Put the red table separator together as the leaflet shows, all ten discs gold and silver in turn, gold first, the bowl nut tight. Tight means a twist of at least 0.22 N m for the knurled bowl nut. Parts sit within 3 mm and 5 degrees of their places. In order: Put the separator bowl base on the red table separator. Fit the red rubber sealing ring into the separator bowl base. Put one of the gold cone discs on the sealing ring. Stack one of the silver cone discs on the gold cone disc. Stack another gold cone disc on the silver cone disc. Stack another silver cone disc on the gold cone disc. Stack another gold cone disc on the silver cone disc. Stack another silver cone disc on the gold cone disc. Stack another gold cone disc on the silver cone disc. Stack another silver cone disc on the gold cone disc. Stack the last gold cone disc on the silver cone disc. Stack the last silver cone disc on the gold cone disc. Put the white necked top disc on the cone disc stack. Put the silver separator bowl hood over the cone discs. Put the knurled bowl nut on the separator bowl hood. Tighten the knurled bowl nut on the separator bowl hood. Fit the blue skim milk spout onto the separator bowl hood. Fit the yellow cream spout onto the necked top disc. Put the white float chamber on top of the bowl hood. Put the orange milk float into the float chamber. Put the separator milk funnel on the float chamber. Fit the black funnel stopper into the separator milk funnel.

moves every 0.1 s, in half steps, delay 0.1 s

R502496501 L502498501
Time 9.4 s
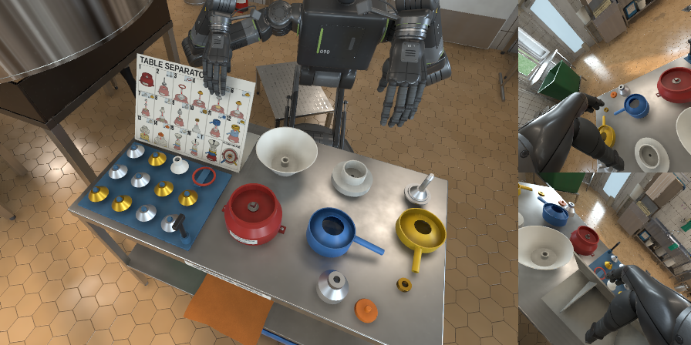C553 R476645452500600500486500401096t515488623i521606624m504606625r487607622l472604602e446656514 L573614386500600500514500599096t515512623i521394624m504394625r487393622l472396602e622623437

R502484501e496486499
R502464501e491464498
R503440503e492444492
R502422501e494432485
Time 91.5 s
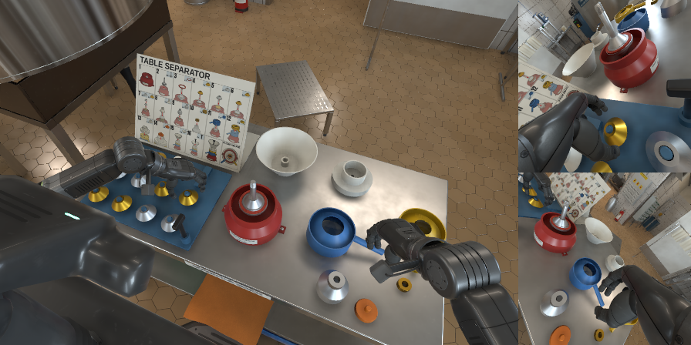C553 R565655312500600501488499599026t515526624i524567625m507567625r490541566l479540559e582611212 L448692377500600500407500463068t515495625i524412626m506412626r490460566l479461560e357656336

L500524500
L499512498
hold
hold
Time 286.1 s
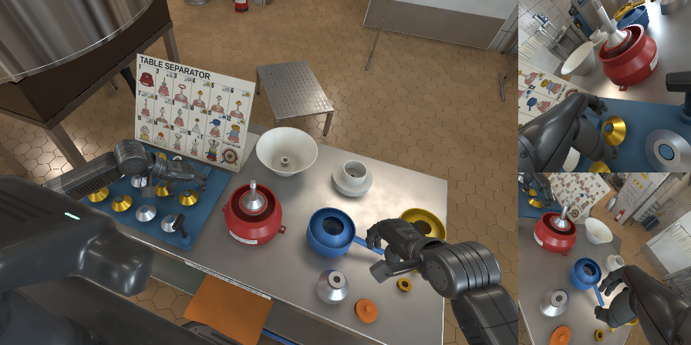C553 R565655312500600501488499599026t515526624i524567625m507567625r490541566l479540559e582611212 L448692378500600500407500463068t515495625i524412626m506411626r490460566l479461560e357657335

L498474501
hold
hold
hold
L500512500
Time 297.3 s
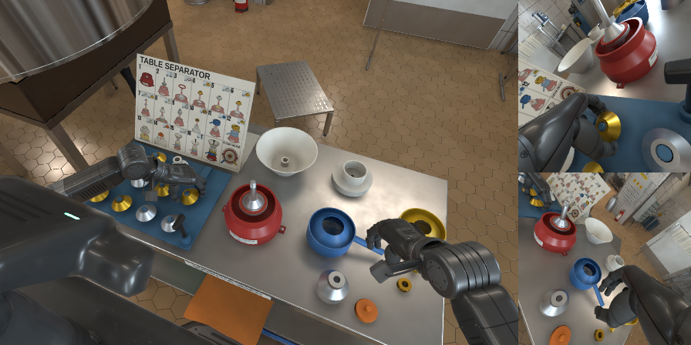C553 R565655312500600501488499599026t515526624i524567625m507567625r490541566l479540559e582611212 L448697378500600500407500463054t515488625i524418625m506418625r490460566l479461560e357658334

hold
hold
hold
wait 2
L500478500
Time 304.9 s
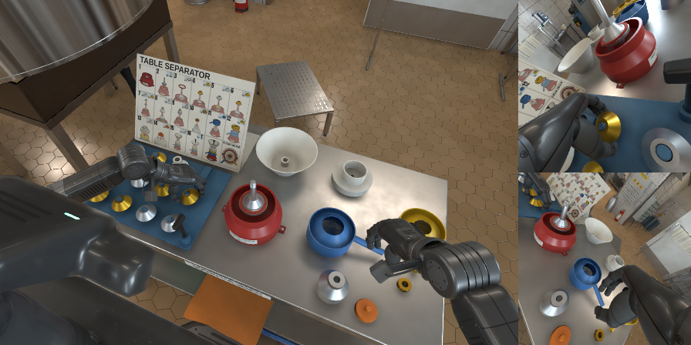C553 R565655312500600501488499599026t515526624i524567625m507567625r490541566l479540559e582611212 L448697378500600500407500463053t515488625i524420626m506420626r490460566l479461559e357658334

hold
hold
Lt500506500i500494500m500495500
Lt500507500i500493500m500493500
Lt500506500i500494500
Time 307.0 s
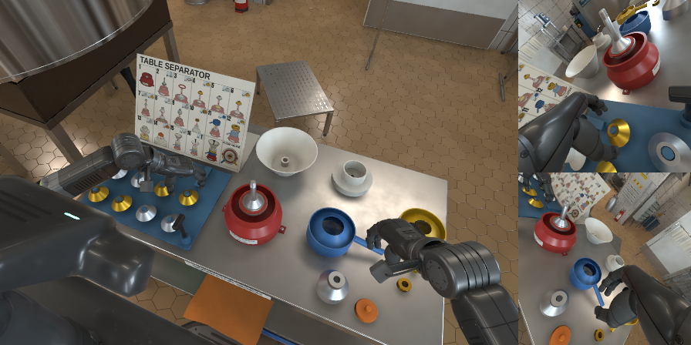C553 R565655312500600501488499599026t515526624i524567625m507567625r490541566l479540559e582611212 L448687378500600500407500462068t515495625i524411626m506412626r490460566l478461560e357655336

L498534501
L498532501
L499526498500502500500
L499514498
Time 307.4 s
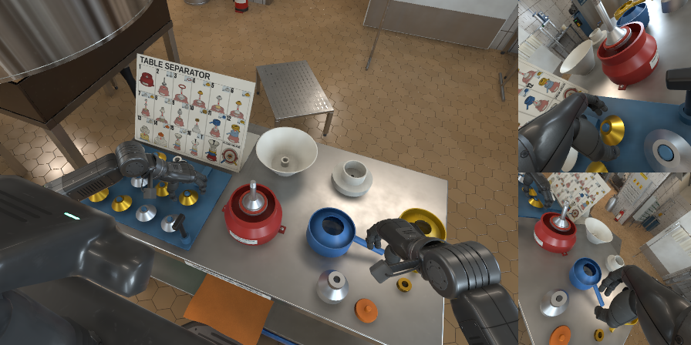C553 R565655312500600501488499599026t515526624i524567625m507567625r490541566l479540559e582611212 L448695378500600500407500463068t515495625i524411626m506412626r490460566l478461560e357657334

hold
hold
Lt500498500i500502500m500503500
L498500501t500496500i500504500m500505500
L499500503i500504500m500505500
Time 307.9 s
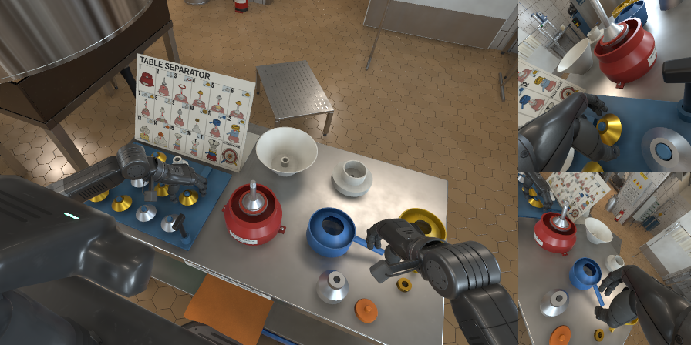C553 R565655312500600501488499599026t515526624i524567625m507567625r490541566l479540559e582611212 L448697377500600500407500463068t515495625i524412626m506412626r490460566l478461560e357658334

Lt500496500i500504500m500504500
Lt500497500i500504500
Lt500497500
Li500501500m500502500l501500499
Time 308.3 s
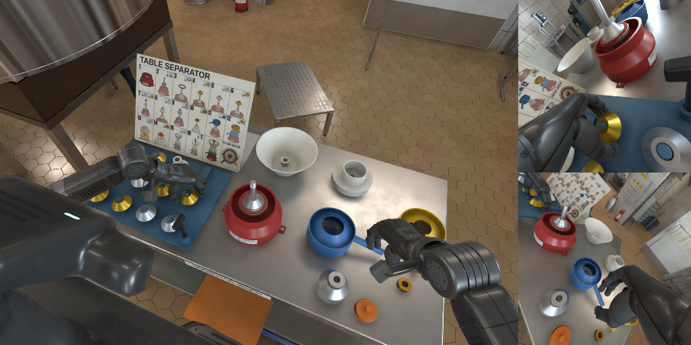C553 R565655312500600501488499599026t515526624i524567625m507567625r490541566l479540559e582611212 L448697378500600500407500463057t515490625i524418626m506418626r490460566l478461560e357658334

Lt500498500i500501500r500500498l501500498
Lt500499500r500500501l501500500
Lm500499500r500500501l500500501
hold
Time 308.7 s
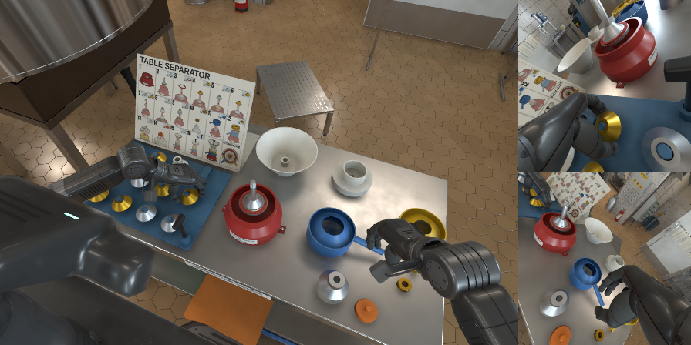C553 R565655312500600501488499599026t515526624i524567625m507567625r490541566l479540559e582611212 L448697378500600500407500463054t515488625i524419626m506419626r490460565l479461559e357658334

hold
Lt500505500i500494500m500494500
Lt500507500i500492500m500493500
hold
hold
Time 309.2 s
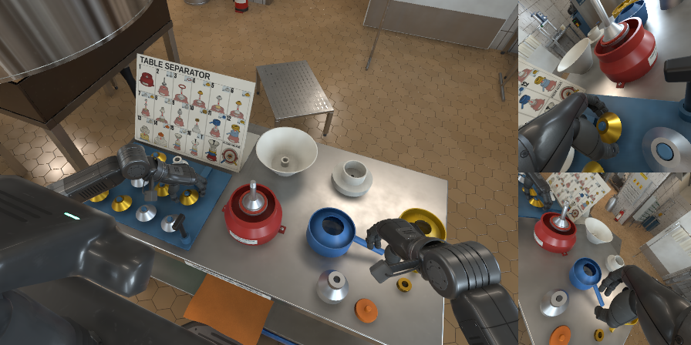C553 R565655312500600501488499599026t515526624i524567625m507567625r490541566l479540559e582611212 L448697378500600500407500463060t515491625i524415626m506415626r490460566l479461560e358658334

hold
hold
L500478500
L499456498
L497448499
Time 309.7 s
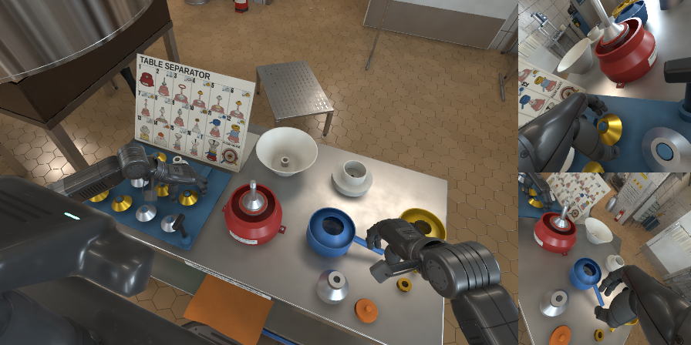C553 R565655312500600501488499599026t515526624i524567625m507567625r490541566l479540559e582611212 L448696378500600500407500463069t515495625i524411626m506412626r490460566l479461560e357658334

L497458499
L498474501
hold
hold
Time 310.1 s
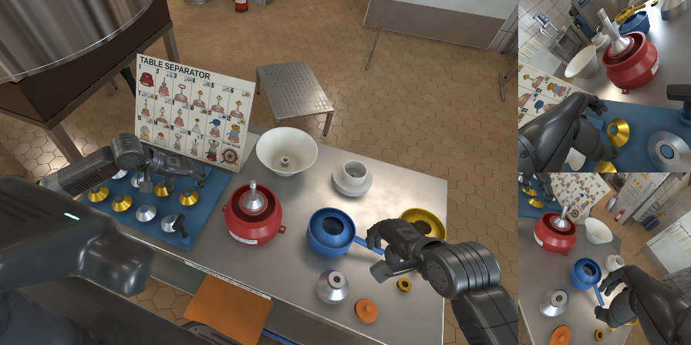C553 R565655312500600501488499599026t515526624i524567625m507567625r490541566l479540559e582611212 L448687378500600500407500463069t515495625i524411626m506412626r490460566l479461560e357655336

hold
L500512500
L500524500
L500534500500498500500
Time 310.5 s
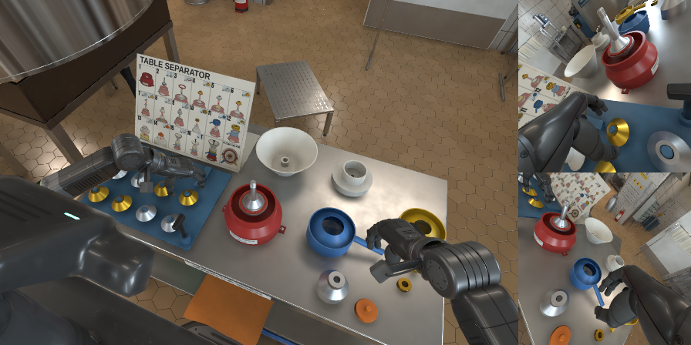C553 R565655312500600501488499599026t515526624i524567625m507567625r490541566l479540559e582611212 L448689377500600500407500463069t515495625i524411626m506412626r490460566l479461560e357655336

L500536500
L500532500
L500524500
L498514501
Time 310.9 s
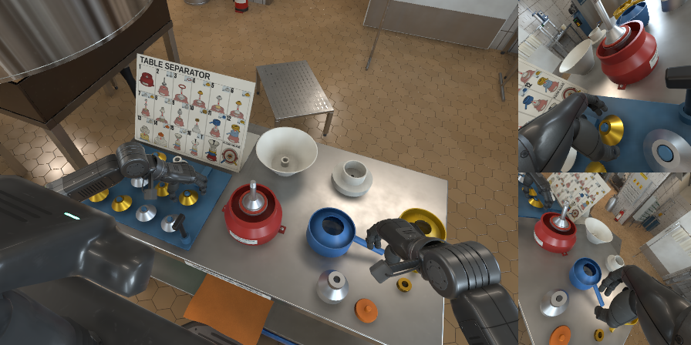C553 R565655312500600501488499599026t515526624i524567625m507567625r490541566l479540559e582611212 L448695378500600500407500462069t515495625i524411626m506412626r490460566l479461560e357658334

hold
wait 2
L499498498t500496500i500504500m500505500
hold
Li500504500m500505500
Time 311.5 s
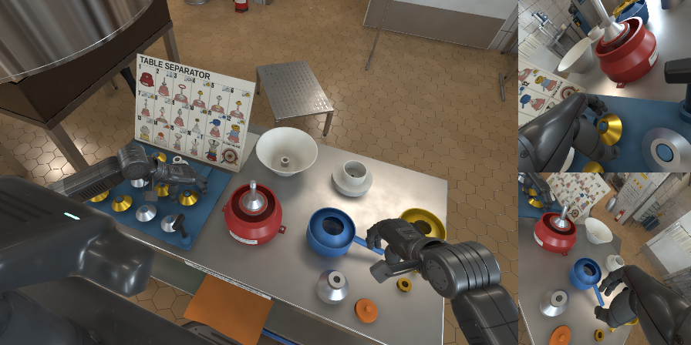C553 R565655312500600501488499599026t515526624i524567625m507567625r490541566l479540559e582611212 L448697378500600500407500462068t515495625i524411626m506412626r490460566l479461560e357658334

Lt500497500i500504500m500503500
Lt500497500i500504500
Lt500497500
Lm500502500l500500499
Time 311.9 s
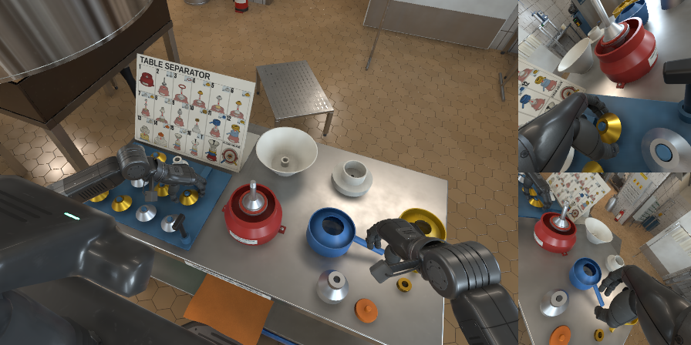C553 R565655312500600501488499599026t515526624i524567625m507567625r490541566l479540559e582611212 L448697377500600500407500462057t515490625i524418626m506418626r490460566l479461560e357658334

Lt500498500r500500498l500500498
Lt500499500r499500500l501500500
Lt500498500i500502500r500500499l500500499
Lt500499500i500500499m500499500r500500501l500500501
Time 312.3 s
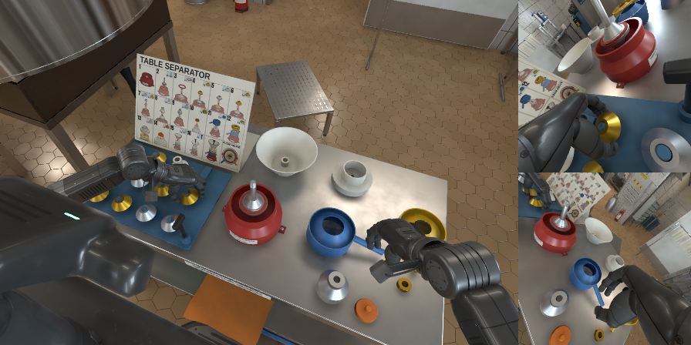C553 R565655312500600501488499599026t515526624i524567625m507567625r490541566l479540559e582611212 L448697377500600500407500462054t515488625i524419626m506420626r490460565l479461559e357658334

Li500499500
Li500499500
hold
hold
Lt500506500i500495500m500494500
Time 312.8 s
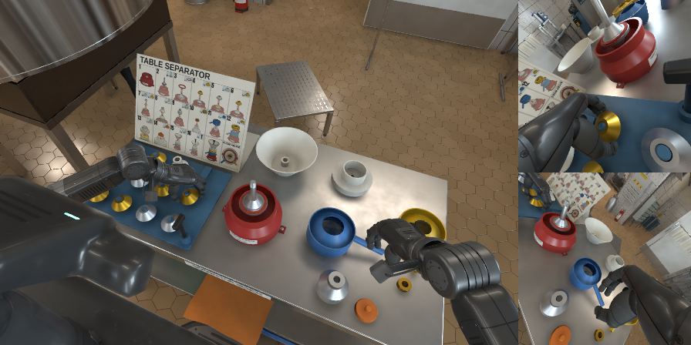C553 R565655312500600501488499599026t515526624i524567625m507567625r490541566l479540559e582611212 L448697377500600500407500462054t515488625i524418625m506419626r490460566l479461560e357658334

Lt500507500i500493500m500492500
hold
hold
hold
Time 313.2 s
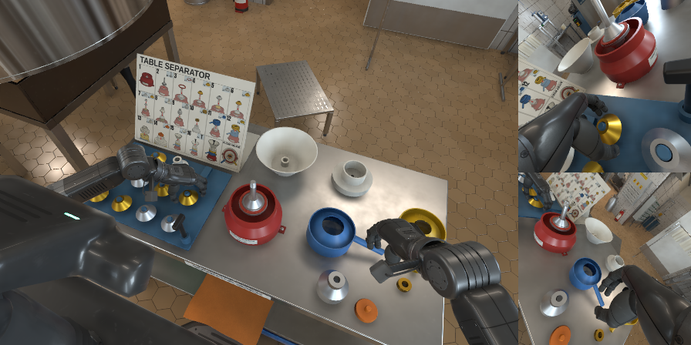C553 R565655312500600501488499599026t515526624i524567625m507567625r490541566l479540559e582611212 L448697377500600500407500462067t515494625i524412625m506411626r490460566l479461560e357658334

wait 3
L500478500
L498456501
L499450503
L500458500
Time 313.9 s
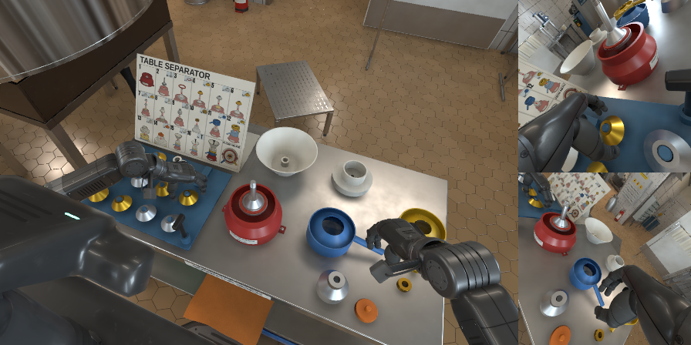C553 R565655312500600501488499599026t515526624i524567625m507567625r490541566l479540559e582611212 L448693378500600500407500462068t515495625i524412625m506411626r490460566l479461560e357657335

L500474500
L498490501
hold
hold
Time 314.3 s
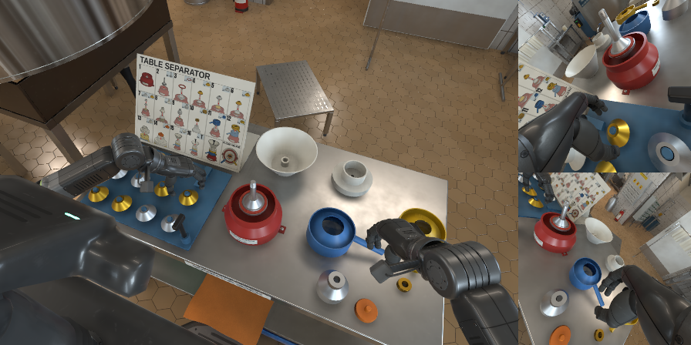C553 R565655312500600501488499599026t515526624i524567625m507567625r490541566l479540559e582611212 L448687378500600500407500462068t515495625i524412625m506411626r490460566l479461560e357655336

L498512501499500498500
L500526500
L499534498
L497536499
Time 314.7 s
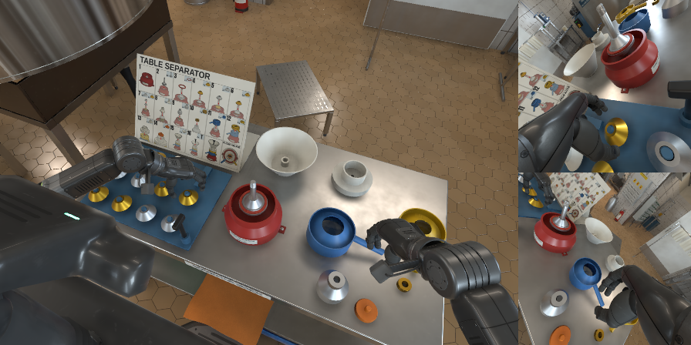C553 R565655312500600501488499599026t515526624i524567625m507567625r490541566l479540559e582611212 L448691378500600500407500463068t515495625i524412625m506411626r490460566l479461560e357656336

L498532501
L500526500
L500512500
hold
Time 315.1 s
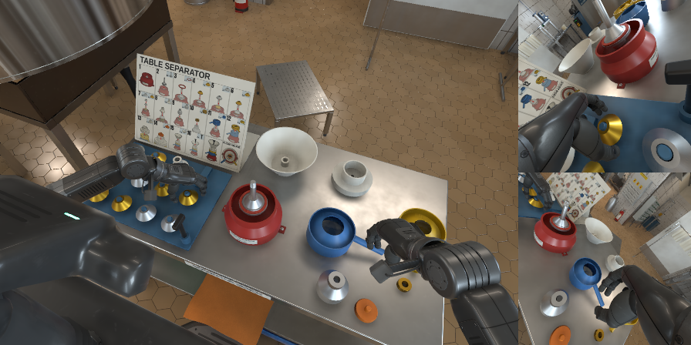C553 R565655312500600501488499599026t515526624i524567625m507567625r490541566l479540559e582611212 L448697378500600500407500462068t515495625i524412625m506411626r490460566l479461560e357658334

hold
Lt500498500i500503500m500503500
Lt500496500i500505500m500505500
Li500505500
Lt500496500i500504500m500505500
L500500500
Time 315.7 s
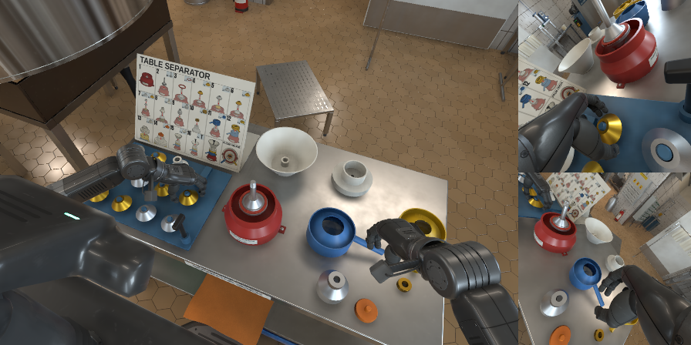C553 R565655312500600501488499599026t515526624i524567625m507567625r490541566l479540559e582611212 L448697378500600500407500462061t515492625i524416625m506415626r490460566l479461560e357658334

Lt500497500
Li500502500m500502499r500500499l500500499
Lt500499500i500501500m500500499r500500501l501500500
Lt500498500i500501500m500501500r500500499
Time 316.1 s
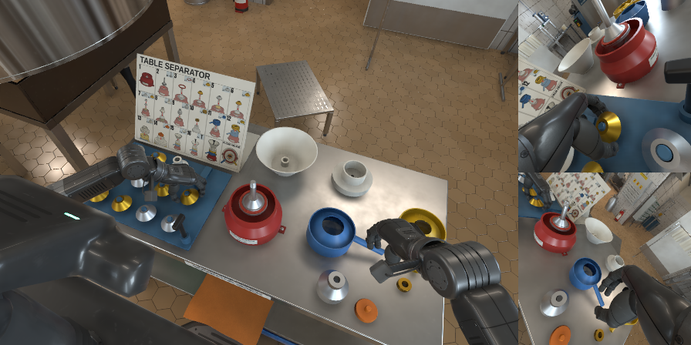C553 R565655312500600501488499599026t515526624i524567625m507567625r490541566l479540559e582611212 L448697378500600500407500462055t515489625i524419625m506419626r490460566l479461559e357658334

Lt500499500i500499500m500499500r500500501
hold
hold
Lt500506500i500494500m500494500
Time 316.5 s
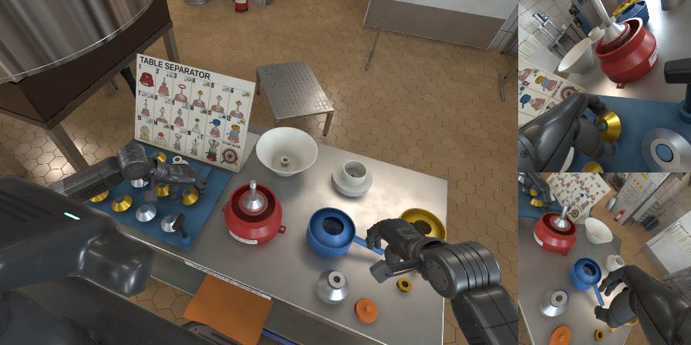C553 R565655312500600501488499599026t515526624i524567625m507567625r490541566l479540559e582611212 L448697378500600500407500462054t515488625i524419625m506419625r490460566l479461560e357658334

Lt500507500i500493500m500493500
hold
hold
hold
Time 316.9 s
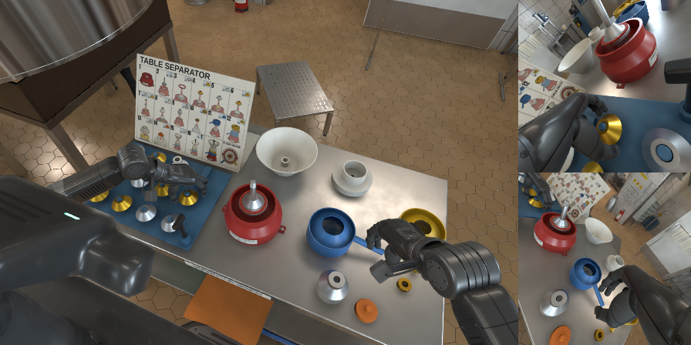C553 R565655312500600501488499599026t515526624i524567625m507567625r490541566l479540559e582611212 L448697378500600500407500462066t515493625i524413625m506413625r490460566l479461560e357658334

hold
L497478499
L497456499
L498450501
L500458500
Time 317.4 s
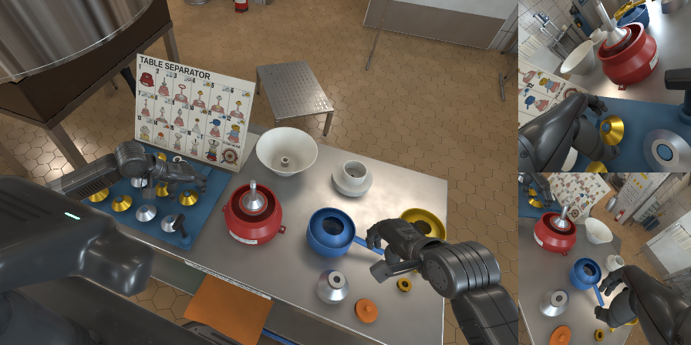C553 R565655312500600501488499599026t515526624i524567625m507567625r490541566l479540559e582611212 L448694377500600500407500462068t515495625i524412625m506412625r490460566l479461560e357657335

L498474501
hold
hold
L500498500
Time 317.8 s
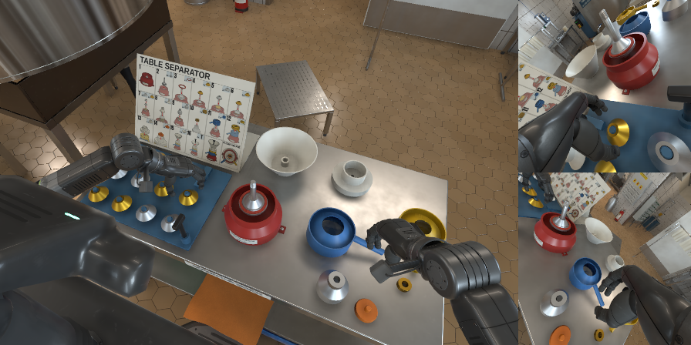C553 R565655312500600501488499599026t515526624i524567625m507567625r490541566l479540559e582611212 L448687377500600500407500462068t515495625i524412625m506412625r490460566l479461560e357655336

L500500500
L500512500
L500526500
L500534500
L500534500
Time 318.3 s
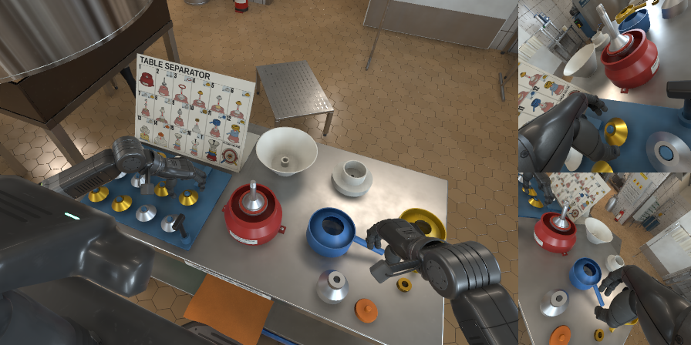C553 R565655312500600501488499599026t515526624i524567625m507567625r490541566l479540559e582611212 L448691377500600500407500463068t515495625i524412625m506412625r490460566l479461560e357656336

L500530500
L500526500
L498514501
hold
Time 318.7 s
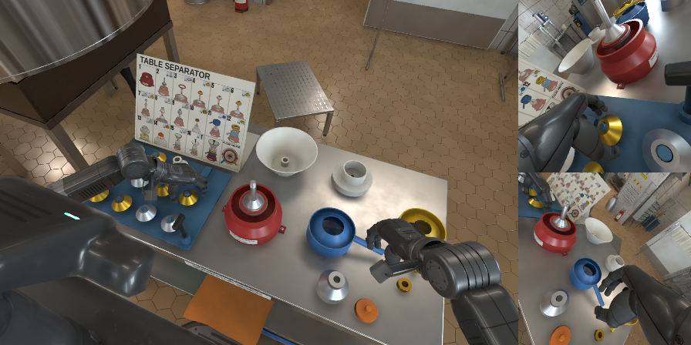C553 R565655312500600501488499599026t515526624i524567625m507567625r490541566l479540559e582611212 L448697377500600500407500462068t515495625i524412625m506412625r490460566l479461560e357658334

hold
hold
Lt500496500i500505500m500505500
hold
Li500505500m500505500
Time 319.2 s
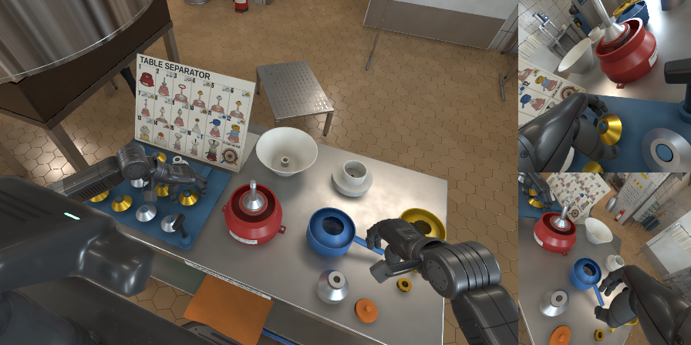C553 R565655312500600501488499599026t515526624i524567625m507567625r490541566l479540559e582611212 L448697378500600500407500462063t516493625i524415625m506414625r490460566l479461560e357658334

Lt499497500i500503500m500503500
Lt499497500
Lt500501500m501500500
Lt500498500i500502500m500502500r500500498l500500499
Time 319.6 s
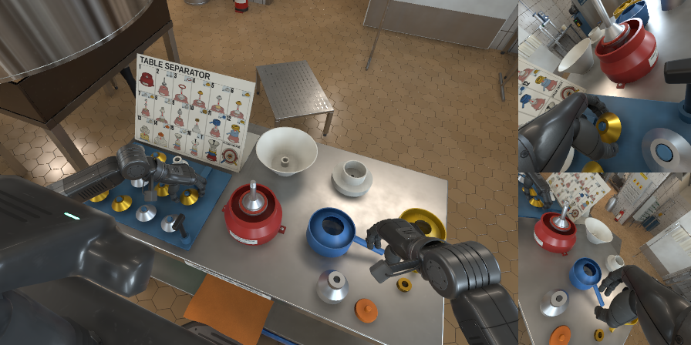C553 R565655312500600501488499599026t515526624i524567625m507567625r490541566l479540559e582611212 L448697378500600500407500462057t515490625i524418625m506418625r490460566l479461560e357658334

Lt500499500i500501500m500501500r500500499l499500500
Lt500498500i500501500m500501500
Lt500498500i500502500m500501500r500500499l500500499
Lr500500498l501500498
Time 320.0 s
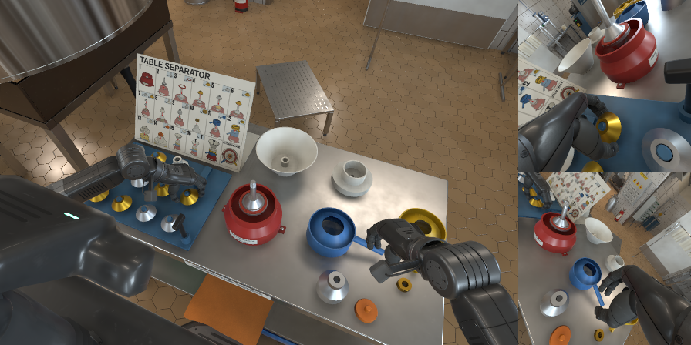C553 R565655312500600501488499599026t515526624i524567625m507567625r490541566l479540559e582611212 L448697378500600500407500462055t515489625i524419625m506419625r490460565l478461559e357658334

Lt500498500m500501500
Lt500498500r500499498
Li500499500
Lm500499500
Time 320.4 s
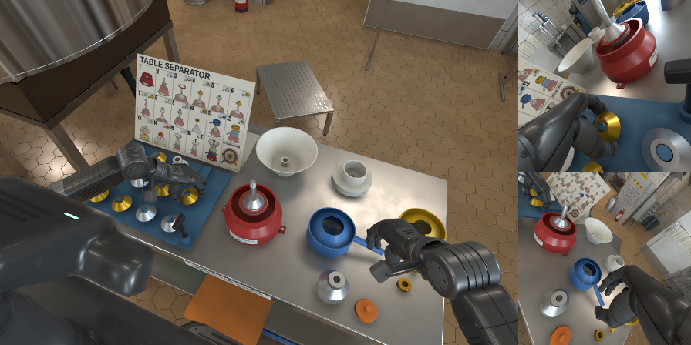C553 R565655312500600501488499599026t515526624i524567625m507567625r490541566l479540559e582611212 L448697378500600500407500462052t515487625i524421625m506420625r490459563l479461557e357658334

Lr500500501
Lt500501500i500499500r500501503l500500502
Lt500506500i500494500m500494500
Lt500508500i500492500m500492500
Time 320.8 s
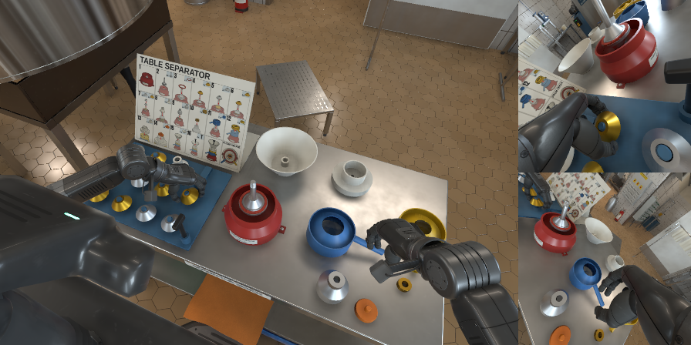C553 R565655312500600501488499599026t515526624i524567625m507567625r490541566l479540559e582611212 L448697378500600500407500462053t515488625i524419625m506419625r490460565l479461559e357658334

hold
Li500497500
hold
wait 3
L500478500
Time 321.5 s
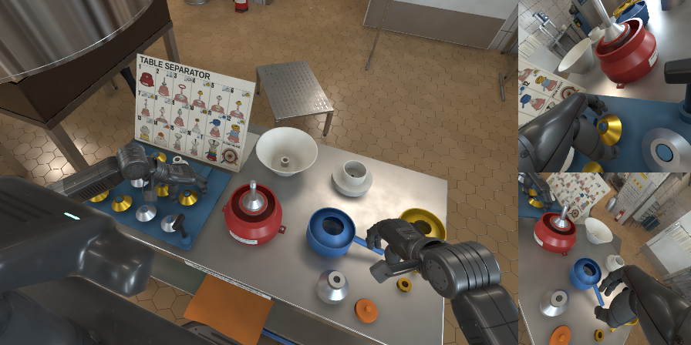C553 R565655312500600501488499599026t515526624i524567625m507567625r490541566l479540559e582611212 L448697378500600500407500462068t515495625i524412626m506412625r490460566l479461559e357658334

L500458500
L500450500
L499458498
L498472501
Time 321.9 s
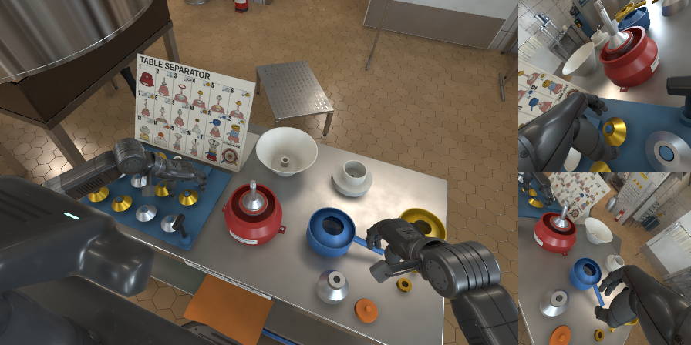C553 R565655312500600501488499599026t515526624i524567625m507567625r490541566l479540559e582611212 L448692378500600500407500462068t515495625i524412626m506412625r490460566l479461559e357656335

hold
hold
hold
L500512500
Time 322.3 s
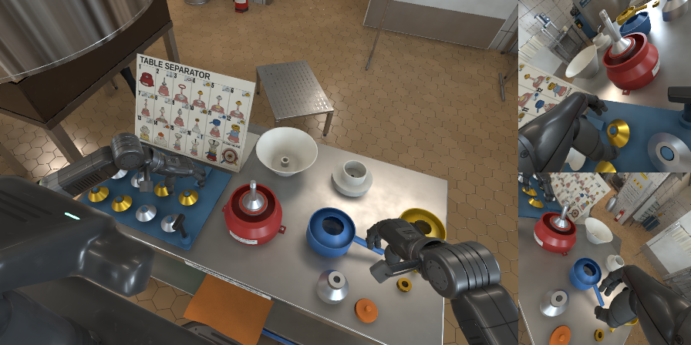C553 R565655312500600501488499599026t515526624i524567625m507567625r490541566l479540559e582611212 L448687378500600500407500462068t515495625i524412626m506412625r490460566l479461559e357655336

L498526501501502502500
L498534501
L498536501
L498532501
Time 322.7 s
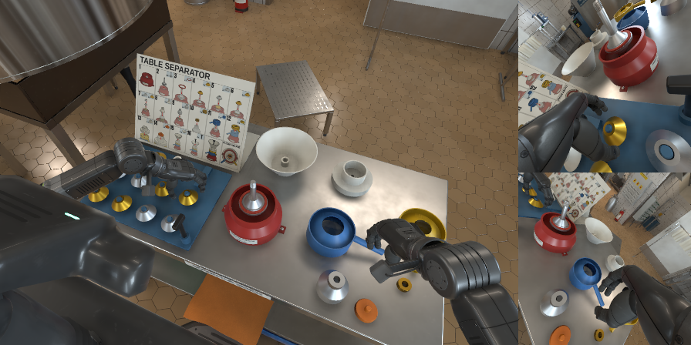C553 R565655312500600501488499599026t515526624i524567625m507567625r490541566l479540559e582611212 L448693378499600500407500463068t515495625i524412626m506412625r490460566l479461559e357656335

L498524501
L498514501
hold
hold
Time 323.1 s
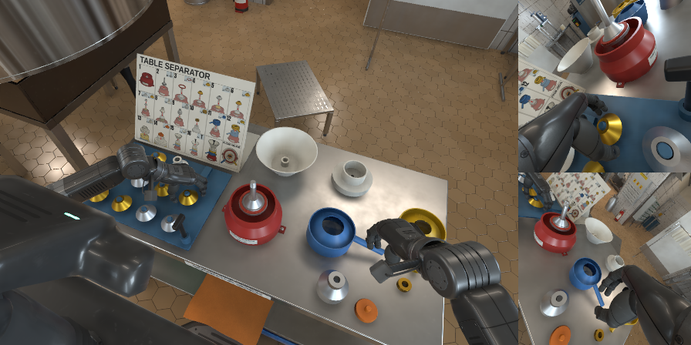C553 R565655312500600501488499599026t515526624i524567625m507567625r490541566l479540559e582611212 L448697378500600500407500463068t515495625i524412626m506412625r490460566l479461559e357658334

hold
Lt500496500i500505500m500505500
L499498498
Li500505500m500505500
L500498500t500497500i500503500m500503500
Lt500497500
